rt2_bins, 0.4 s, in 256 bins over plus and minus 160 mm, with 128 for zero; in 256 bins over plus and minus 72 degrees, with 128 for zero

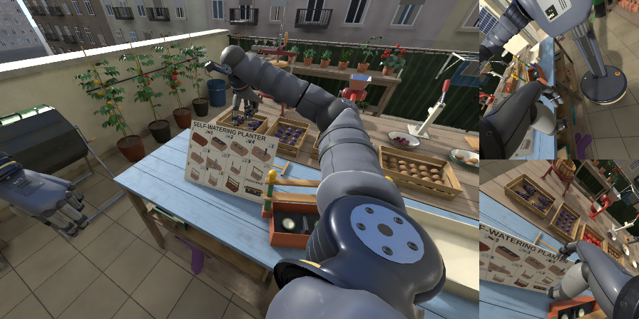R 533 -511 353, -4 19 -98, 18 -96 -19, 69, tips 15 5 125, 24 89 125, 7 88 125, -10 40 66, -21 39 59. L 523 53 315, 0 0 -100, 84 54 0, 31, tips 16 -24 125, 24 -70 126, 6 -70 125, -10 -40 66, -21 -39 59. Base. Head -46 40. Camera 109 -61 682, 53 -55 -65, -72 -69 0

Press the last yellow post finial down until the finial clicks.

0 79 156 149 117 126 131 70 128 128 128 128 128 128 128 128 128 128 128 128 128 128 128 128 128 128 128 128 128 172 128 128 128 128 128 128 128 128 128 128 128 128 128 128 128 128 128 128 128 128
